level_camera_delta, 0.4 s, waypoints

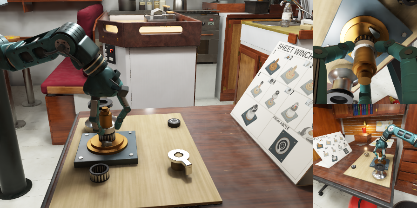R -138 331 698, 0 100 -1, -98 0 -20, 39, tips 0 -28 152, 24 14 152, -24 14 152. Base. Camera 417, 0 36 93, 100 1 0

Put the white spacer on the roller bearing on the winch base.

R500499500500500500501t500499500i501500500m499500500 B500500500
